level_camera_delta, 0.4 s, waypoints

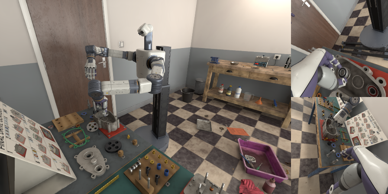R -405 307 1062, 0 100 0, 16 0 -99, 96, tips 15 -12 123, 21 106 124, 4 106 125, -13 107 122, -28 104 102. L -248 446 743, 1 100 -3, 15 -3 -99, 15, tips 15 -25 125, 15 -67 126, 7 -44 68, -10 -41 60, -22 -41 54. Base. Camera 1379, 0 41 91, 100 -1 0

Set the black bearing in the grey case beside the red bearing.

R500500500500499500500t500500500i500500500r500500500l500500500 L520527473499487501486t500494499i501507498m500500500r500500500l500500500 B500501500
